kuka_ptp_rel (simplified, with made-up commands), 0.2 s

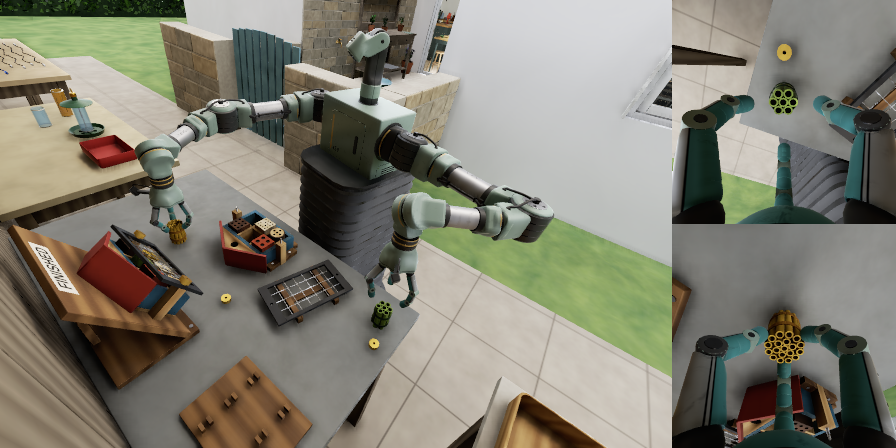R joints 89 16 -97 49 -117 100 -18, 653 -164 73, 0 0 -100, -94 -34 0, 43, tips 0 -29 146, 26 15 146, -26 15 146. L joints 100 92 -97 133 -133 110 -23, 320 450 128, 12 10 -99, 88 -47 6, 76, tips 0 45 147, 40 -23 147, -40 -23 147. Torso joints 349. Base. Camera 797 693 738, -56 -54 -63, -76 64 11

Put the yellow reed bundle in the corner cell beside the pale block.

R: PTP_REL {A1 3.47, A2 0.12, A3 -0.84, A4 0.69, A5 0.80, A6 3.20, A7 -2.62}
R: GRIP(28.5)
L: GRIP(75.9)
